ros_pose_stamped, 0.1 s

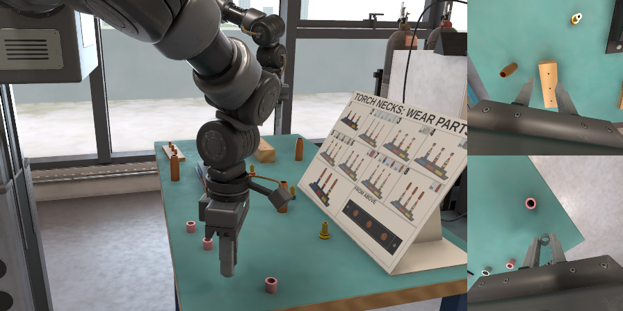R 364 -442 52, 1 0 -100, -43 -90 0, 20. L 640 179 133, 1 0 -100, -94 33 -1, 42. Base. Camera 240 -972 414, 23 92 -31, 97 -24 1
right_pose: {position: {x: 0.3635, y: -0.4417, z: 0.0519}, orientation: {x: -0.975, y: 0.223, z: -0.004, w: 0.001}}
right_gripper: {position: 0.0203}
left_pose: {position: {x: 0.6398, y: 0.1790, z: 0.1326}, orientation: {x: -0.578, y: 0.816, z: -0.003, w: 0.002}}
left_gripper: {position: 0.0416}
base: {forward: 0.0000, left: 0.0000, turn_left: 0.000}

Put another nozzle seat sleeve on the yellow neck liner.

right_pose: {position: {x: 0.3718, y: -0.3955, z: 0.0887}, orientation: {x: -0.975, y: 0.223, z: -0.004, w: 0.001}}
right_gripper: {position: 0.0157}
left_pose: {position: {x: 0.6402, y: 0.1797, z: 0.1323}, orientation: {x: -0.578, y: 0.816, z: -0.003, w: 0.002}}
base: {forward: -0.0001, left: 0.0000, turn_left: 0.000}
